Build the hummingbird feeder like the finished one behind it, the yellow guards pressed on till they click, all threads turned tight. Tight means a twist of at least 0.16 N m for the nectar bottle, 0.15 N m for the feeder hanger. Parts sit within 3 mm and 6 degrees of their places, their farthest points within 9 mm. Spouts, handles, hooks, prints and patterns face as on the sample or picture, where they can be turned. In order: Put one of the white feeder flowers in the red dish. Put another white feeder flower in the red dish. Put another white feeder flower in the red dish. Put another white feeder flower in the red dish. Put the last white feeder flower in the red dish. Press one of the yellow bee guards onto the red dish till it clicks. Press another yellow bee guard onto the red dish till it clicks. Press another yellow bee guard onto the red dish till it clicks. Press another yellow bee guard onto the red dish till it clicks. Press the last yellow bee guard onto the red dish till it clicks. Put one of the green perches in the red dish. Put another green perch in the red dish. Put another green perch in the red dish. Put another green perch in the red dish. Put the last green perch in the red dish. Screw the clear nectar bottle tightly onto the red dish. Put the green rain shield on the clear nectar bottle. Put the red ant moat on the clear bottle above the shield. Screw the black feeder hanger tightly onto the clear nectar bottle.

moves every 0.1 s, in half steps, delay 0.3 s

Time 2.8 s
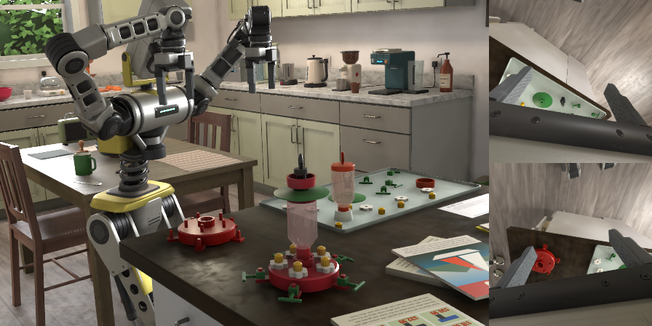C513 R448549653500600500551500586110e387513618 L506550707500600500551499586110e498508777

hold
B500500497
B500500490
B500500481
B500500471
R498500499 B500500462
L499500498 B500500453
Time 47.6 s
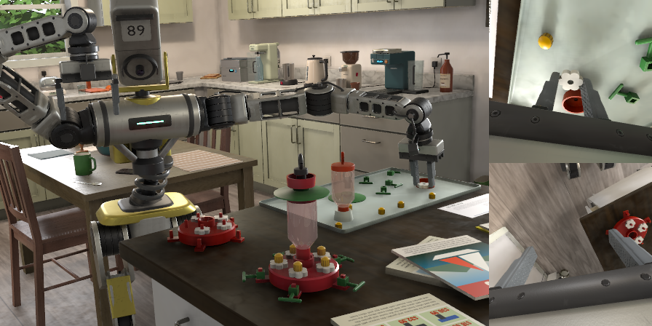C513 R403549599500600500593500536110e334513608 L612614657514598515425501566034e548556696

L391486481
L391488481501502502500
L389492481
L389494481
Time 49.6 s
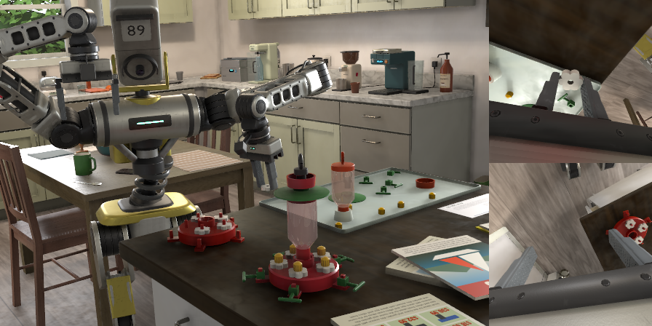C513 R403549599499600500593500536110e334513608 L500602619516598514429501570034e538537663

L416496426
L417498429500502500500
L418502427e417500431
L419508429498502501500
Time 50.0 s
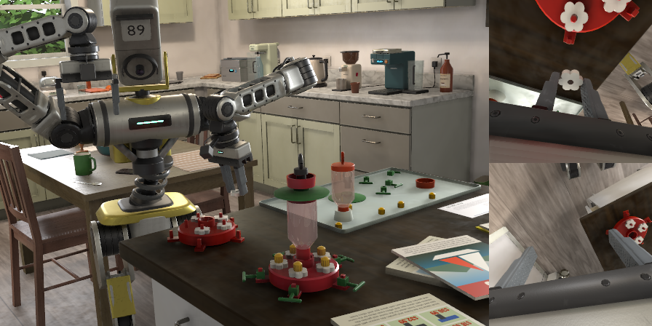C513 R403549599499600500593500536110e334513608 L481601603515598514430501571034e523535643

L424514433498502501500
L441520446
L464524466498502499500
L486520485
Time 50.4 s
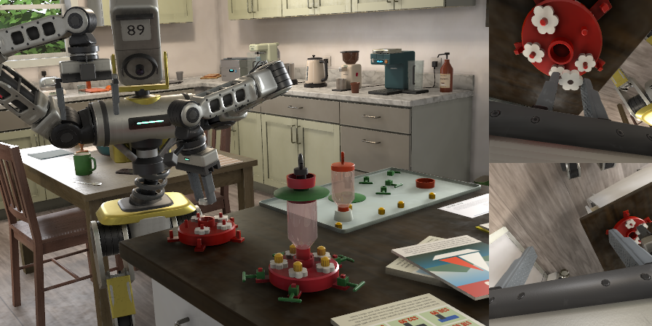C513 R403549599499600500593500536110e334513608 L463602588515598514431500572034e505537628

L497510495
L501502498
hold
hold
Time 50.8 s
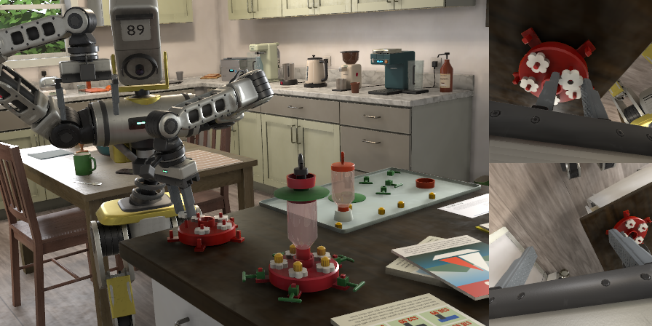C513 R403549599499600500593500536110e334513608 L456606582515598513431501573034e499540625

L500504500
L500512500
L499518502
L499520502
L500520500
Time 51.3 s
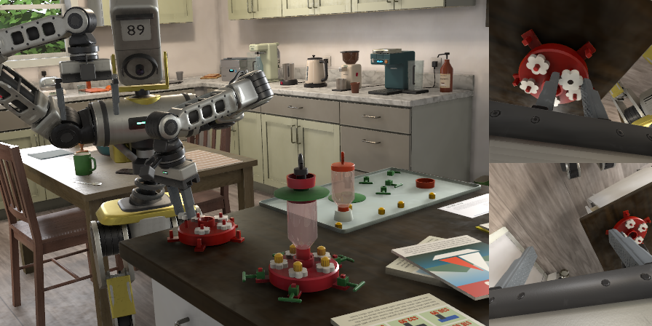C513 R403549599500600500593500536110e334513608 L456607582515598513431501573034e499541625

L500520500
L500514500
hold
hold
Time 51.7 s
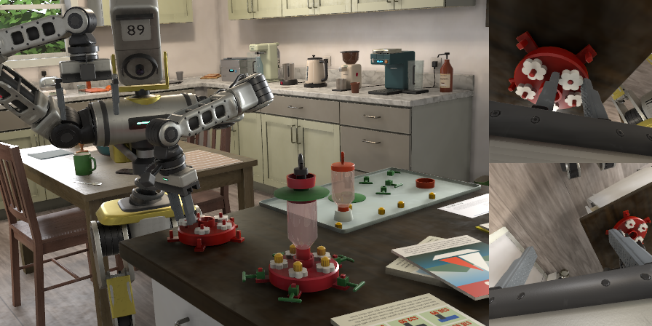C513 R403549599500600500593500536110e334513608 L456611582515598513431501573034e499543624

L502500501500500500510
L502500501500500500506
hold
L501490498
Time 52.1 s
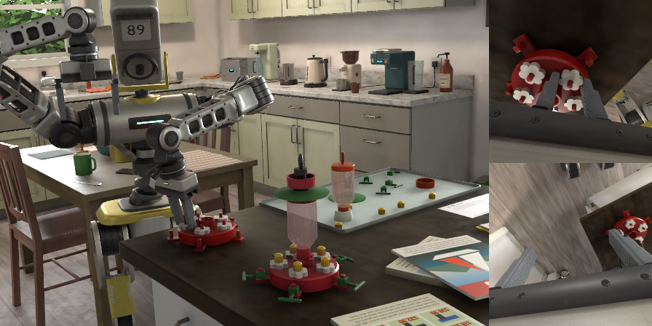C513 R403549599500600500593500536110e334513608 L456612582515598513431501573035e499543624

L500474500
L510456507
L526442516499498502485
L550444528497496503500
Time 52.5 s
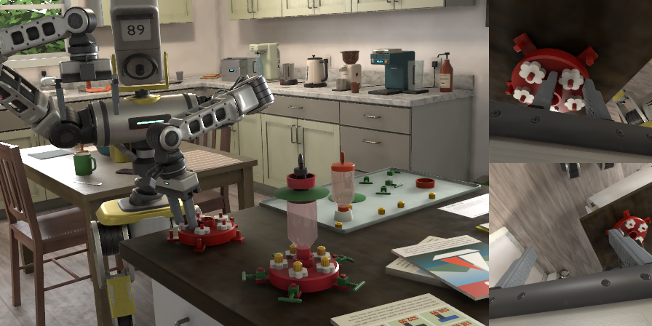C513 R403549599500600500593500536110e334513608 L456611582515598513431501573040e499542624

L571456541497494503500
L582470548499494504500e579476562
L587480552499494504500
L589488552498494501500
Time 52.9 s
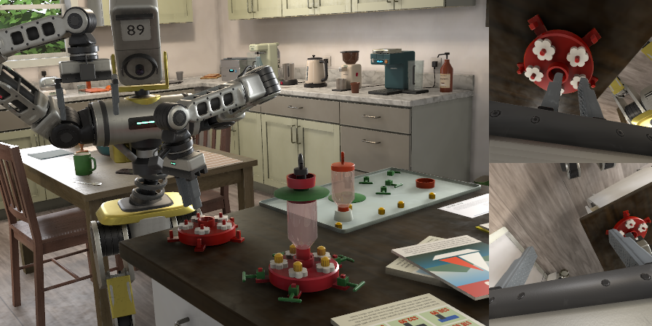C513 R403549599500600500593500536110e334513608 L464599586514598512430501571025e510535632

L589492552498494501500
L589496552498494501500
L589498552498496501500
L589498550499496502500e553514585
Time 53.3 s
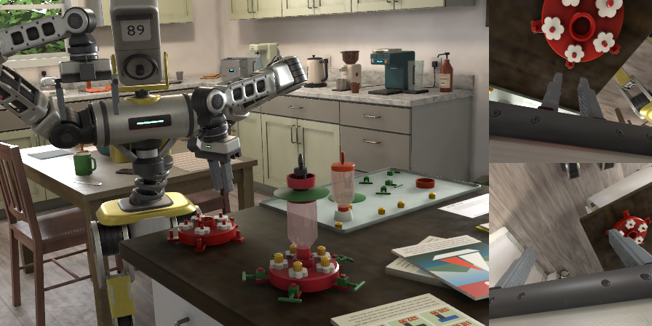C513 R403549599500600500593500536110e334513608 L484595598511599510427501568025e528534648

L592500549499494504500e547518587
L592500547497494503500e538520587
L592500547498494501500e533528585
L594500541498494501500e525532577
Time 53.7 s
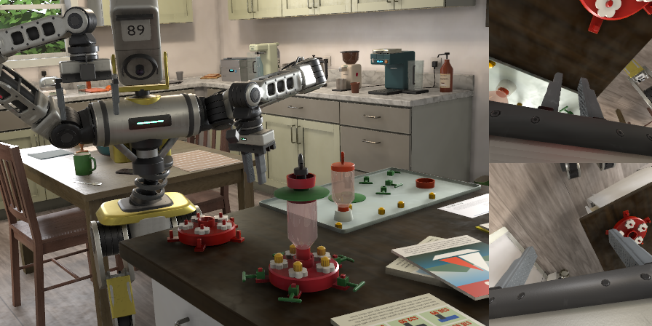C513 R403549599500600500593500536110e334513608 L504595609509599508424501565025e540537668

L595500537498494501500e518530570
L597500532498496501500e512528562
L599500526498496501500e508524550
L602500516498494501500
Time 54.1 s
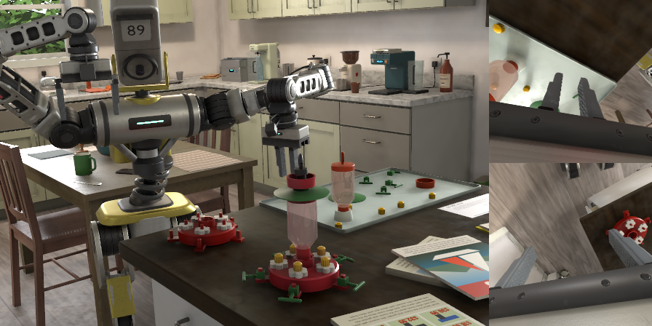C513 R403549599500600500593500536110e334513608 L524595619506600506421501561025e546544685

L603500506498494501500
L602504489498494501500
L599504472498494501500
L593518463498494501500
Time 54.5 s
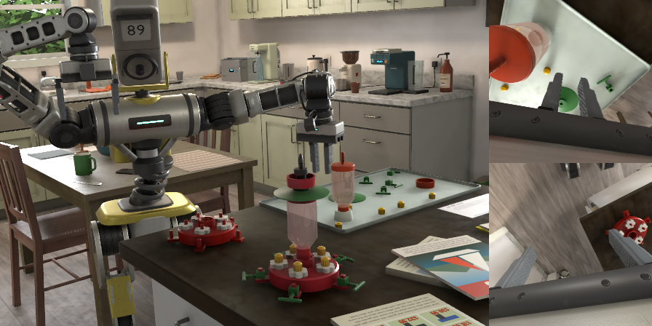C513 R403549599500600500593500536110e334513608 L546595624504600504419501558025e547549693

L585538461496496501500
L568558469496496501500
L545574476496494501500
L524570484e500518481
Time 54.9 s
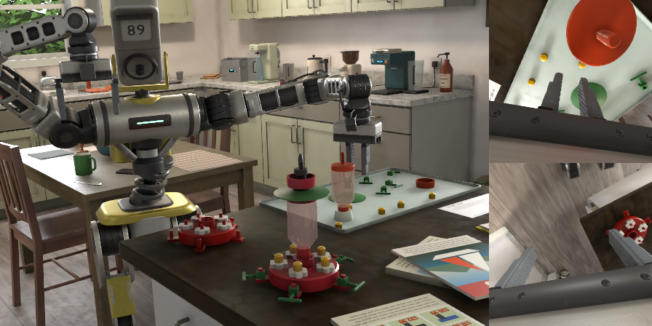C513 R403549599500600500593500536110e334513608 L568598618501600503416500554025e547549685

L507552492498498499500e500508487
L501530496
hold
L498502499
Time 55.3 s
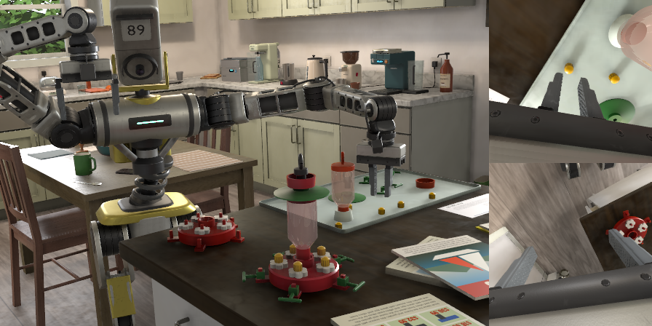C513 R403549599500600500593500536110e334513608 L576612614500600501414500552025e547552680

hold
hold
hold
L501510498499498502500
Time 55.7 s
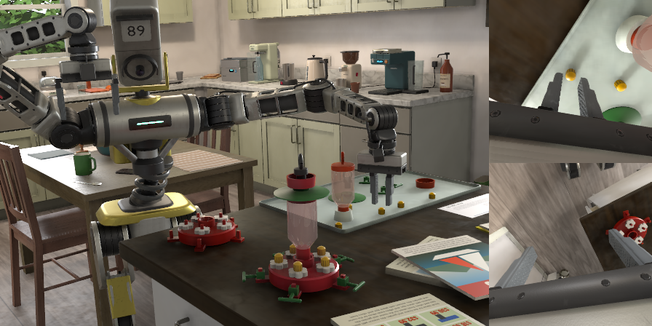C513 R403549599500600500593500536110e334513608 L576615614500600500414500552025e547552680

L501520498
L501526498
L500524500
L500514500
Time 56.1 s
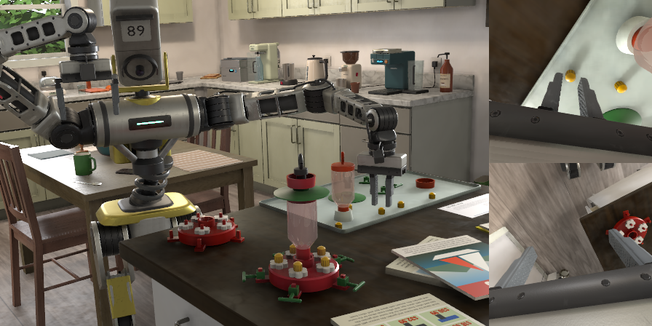C513 R403549599500600500593500536110e334513608 L576617614500600500414500551025e547553679

hold
hold
L500500500500500500482
hold
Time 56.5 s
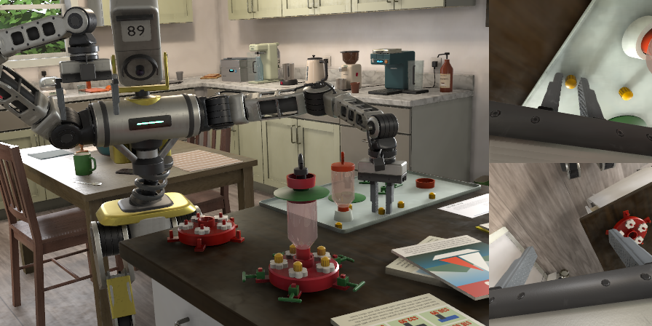C513 R403549599500600500593500536110e334513608 L576620614499600500414500551025e547554679

hold
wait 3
L500484500
L498462499
L493436502
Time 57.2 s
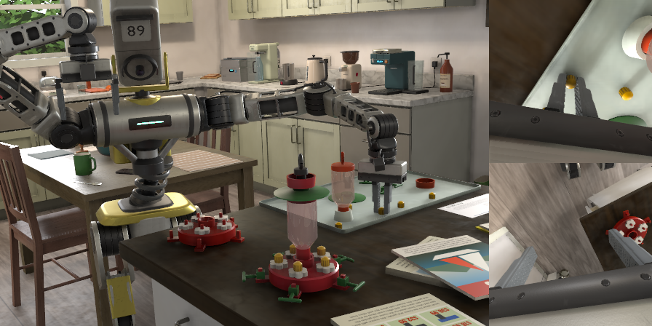C513 R403549599500600500593500536110e334513608 L576620614499600500414500551015e547554679

L487416509
L473408519
L456414528
L433438540
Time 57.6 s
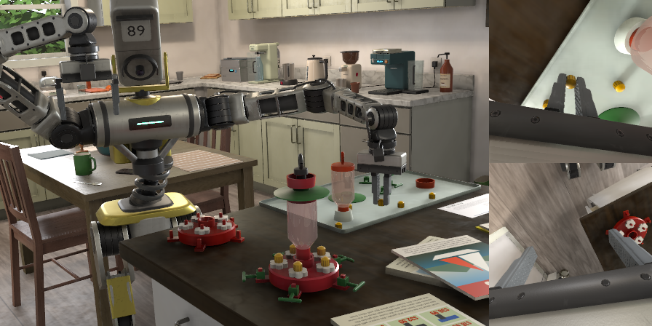C513 R403549599500600500593500536110e334513608 L575610614500600500414500551015e547551681

L418466548
L406486540
L396496525e500504535
L393500503e500496508
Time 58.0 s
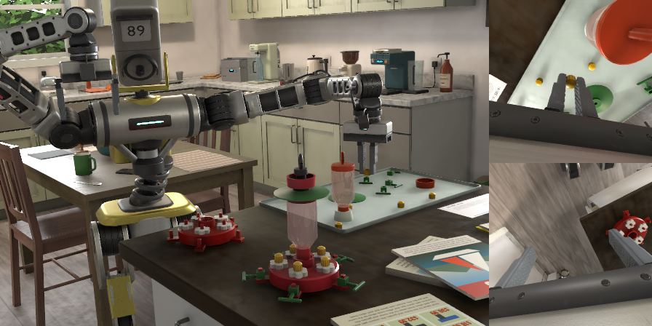C513 R403549599500600500593500536110e334513608 L564594621500600499414501551015e547549693

L391502486e499486483
L393504474e497478461
L398500465e494470450
L400500457
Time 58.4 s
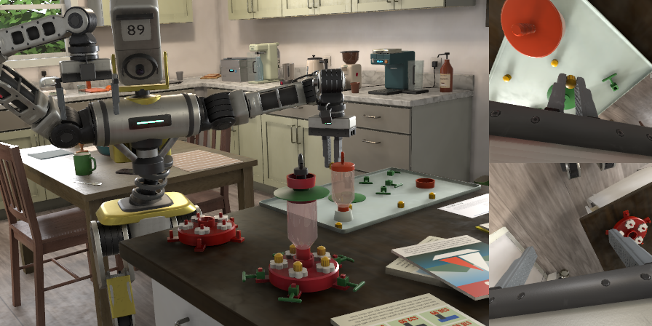C513 R403549599499600500593500536110e334513608 L542592625501600500414501551015e547549696

L402500451
L403502447
L406502446
L408504447499500502500e465470416
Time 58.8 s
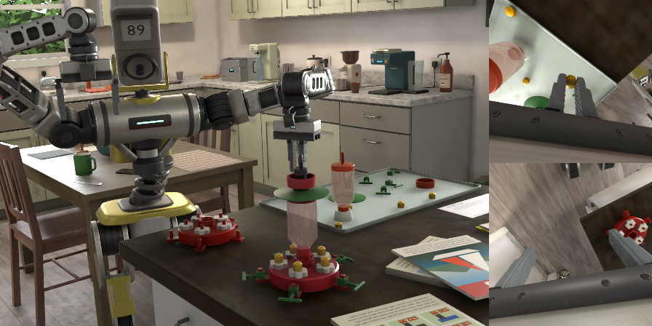C513 R403549599499600500593500536110e334513608 L519592617500600500414500551015e545542682

L408508447e459474416
L408514447e454482417
L411522448e452492418
L422536453e455504428
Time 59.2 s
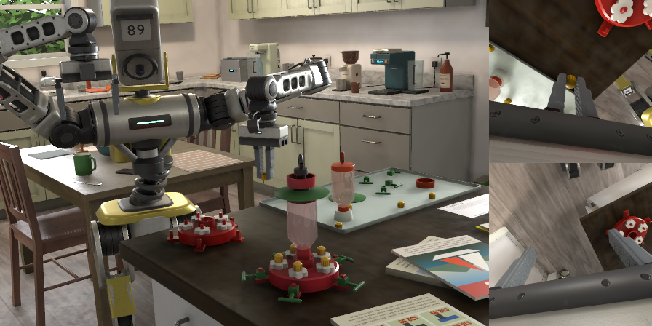C513 R403549599499600500593500536110e334513608 L499593605500600500414500551015e537536663

L434546461e459512437
L460546475
L483538488
L497522497
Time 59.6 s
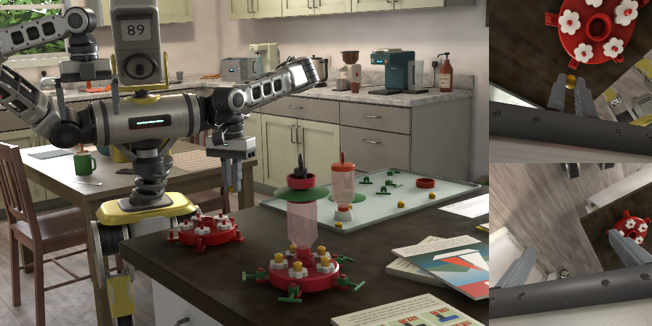C513 R403549599500600500593500536110e334513608 L480599594500600500414500551015e527536646

hold
hold
hold
L502508501
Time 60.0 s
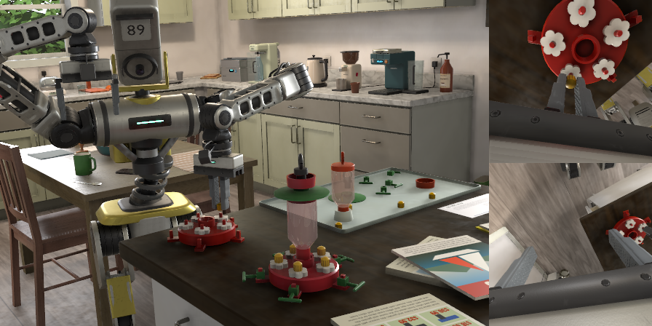C513 R403549599499600500593500536110e334513608 L476606592499600500414500551015e526538644

L501518502
L499524502
L500524500
L500524500
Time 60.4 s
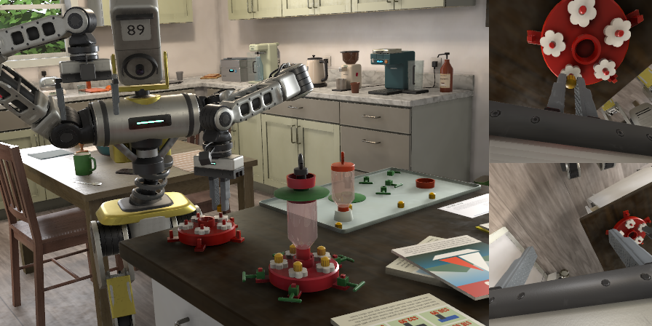C513 R403549599500600500593500536110e334513608 L476608592499600500414500551015e526539643

L500526500
L500528500
hold
hold
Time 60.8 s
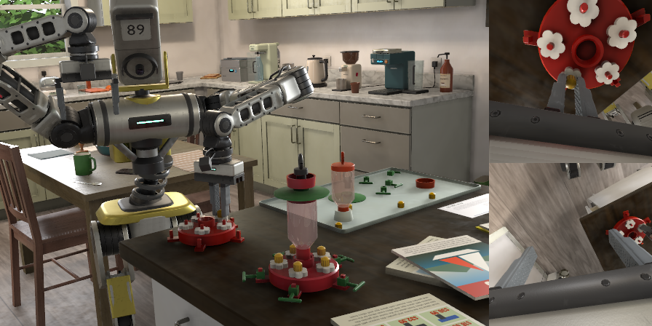C513 R403549599500600500593500537110e334513608 L476610592500600499414500551015e526540643

hold
hold
L501510502
L501500502502500501510
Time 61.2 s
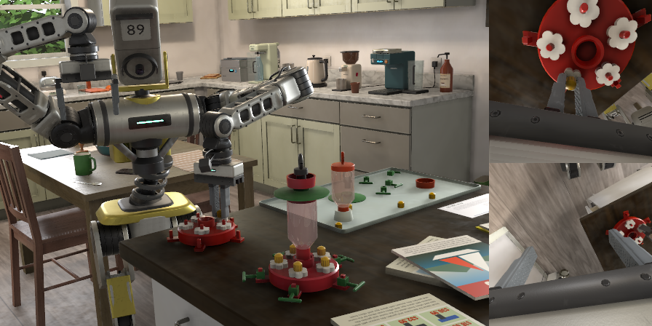C513 R402549599500600500593500536110e334513608 L476611592499600499414500551015e526540643

hold
L502498501
hold
L500496500
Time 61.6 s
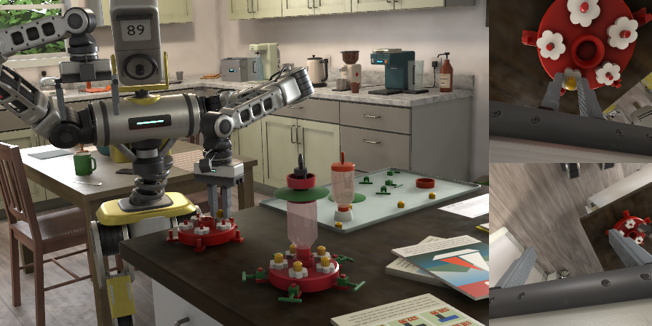C513 R403549599500600500593500536110e334513608 L476611592499600499414499551025e526541643

L500488500
L500480500
L500476500
L502478501
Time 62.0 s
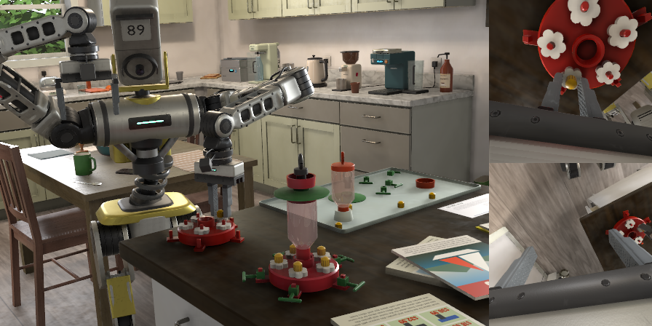C513 R403549599500600500593500536110e334513608 L476610592499600500414500551025e526540643

L502486501501500498500
hold
hold
L500500500500500500475
